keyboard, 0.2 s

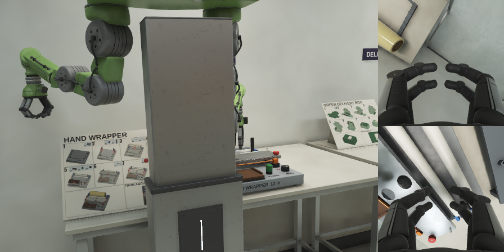R 218 333 1474, 1 100 -1, 26 0 97, 37, tips 18 -26 146, 18 26 146, -18 26 147, -18 -26 147. L -658 150 1340, 0 100 0, -61 0 -79, 14, tips 18 15 131, 18 -15 131, -18 -15 130, -18 15 131. Base. Camera 462, -1 15 99, 100 4 0

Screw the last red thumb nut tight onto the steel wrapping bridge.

R> a43 f3 w22 q6
